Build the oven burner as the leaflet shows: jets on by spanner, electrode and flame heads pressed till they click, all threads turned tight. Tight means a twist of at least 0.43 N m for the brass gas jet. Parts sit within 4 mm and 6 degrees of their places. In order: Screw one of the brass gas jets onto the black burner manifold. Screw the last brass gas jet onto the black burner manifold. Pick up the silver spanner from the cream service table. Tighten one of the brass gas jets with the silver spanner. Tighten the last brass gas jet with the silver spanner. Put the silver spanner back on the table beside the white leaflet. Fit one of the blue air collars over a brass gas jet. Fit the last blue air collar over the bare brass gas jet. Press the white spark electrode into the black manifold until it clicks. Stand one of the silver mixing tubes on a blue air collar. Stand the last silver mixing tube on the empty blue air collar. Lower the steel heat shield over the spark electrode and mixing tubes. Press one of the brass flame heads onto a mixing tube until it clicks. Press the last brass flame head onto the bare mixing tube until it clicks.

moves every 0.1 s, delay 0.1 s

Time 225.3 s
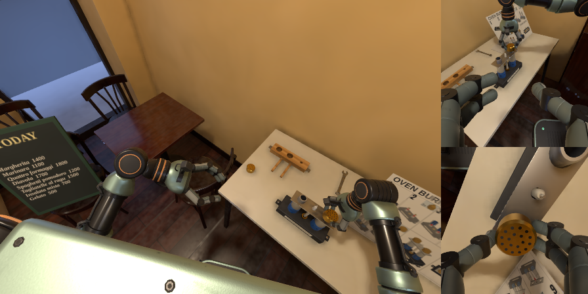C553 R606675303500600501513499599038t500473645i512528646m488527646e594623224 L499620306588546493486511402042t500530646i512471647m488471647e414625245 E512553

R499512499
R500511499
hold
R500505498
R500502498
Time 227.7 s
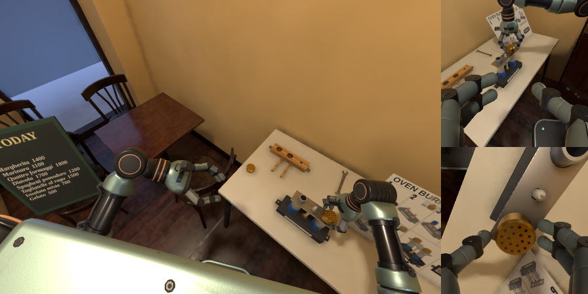C553 R606675302500600501513499599057t500462645i512536647m488537647e595623223 L499620306588546493486511402042t500530646i512471647m488471647e414625245 E512553

R499476499
R499480499
R499487499
hold
hold
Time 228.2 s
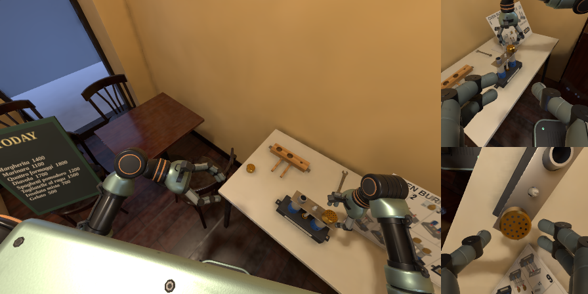C553 R606666302500600501513499599058t500462645i512537647m488537647e598622224 L499620306588546493486511402042t500530646i512471647m488471647e414625245 E512553

hold
R500499499
R499499500500501500500
R495499509500506500500
R490499520500512500500
R484498531500518500500
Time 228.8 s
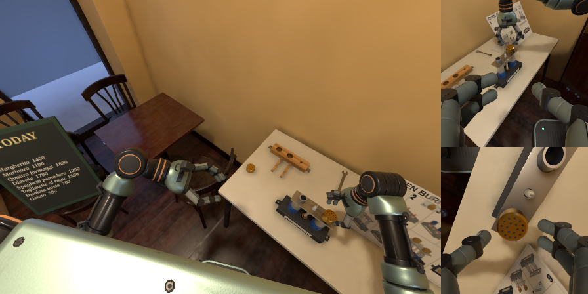C553 R605666305500600501518499598058t500462645i512537647m488537647e596622226 L499620306588546493486511402042t500530646i512471647m488471647e414625245 E512553

R480498538499522500500
R480498538499522499500
R482498535500520499500
R487498525500515500500
R490498518501512500500
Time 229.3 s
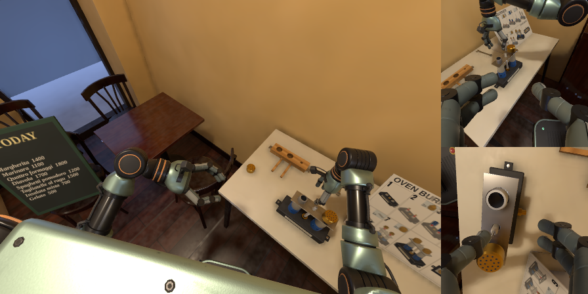C553 R596666323500600500551500586058t500462645i512537647m488537647e581625245 L499620306588546493487511402042t500530646i512471647m488471647e415625244 E512553

R495499508
R498499502
R501499500500500500500
hold
hold
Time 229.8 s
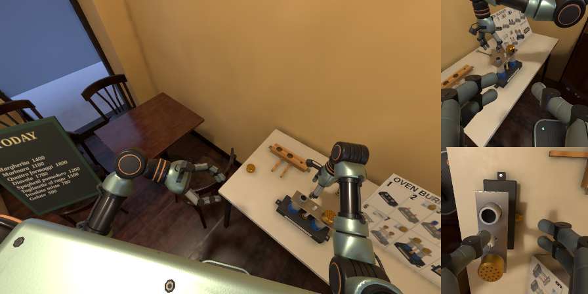C553 R594665327500600500558500582058t500462645i512537647m488537647e578625251 L499620306588546493486511402042t500530646i512471647m488471647e414625245 E512553

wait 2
R500499498
R501500497
hold
R500499499
hold
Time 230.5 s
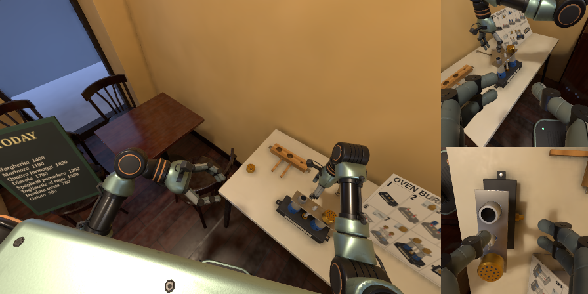C553 R595666326500600500558500582058t500462645i512537647m488537647e578625250 L499620306588546493486511402042t500530646i512471647m488471647e414625245 E512553

hold
B501500504
B504498514
B509496529
R500500500 B514495545
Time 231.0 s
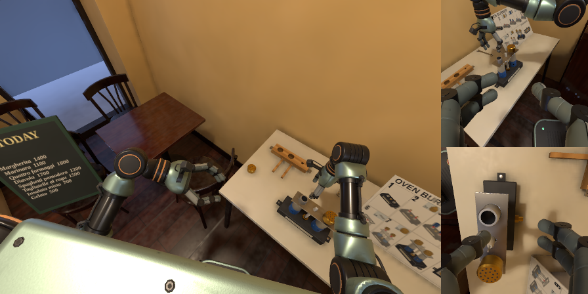C553 R594665327500600500558500582058t500462645i512537647m488537647e578625251 L499620306588546493486511402042t500530646i512471647m488471647e415625245 E512553

B518494558
B521493568
B522492574
B523492576
B522493574
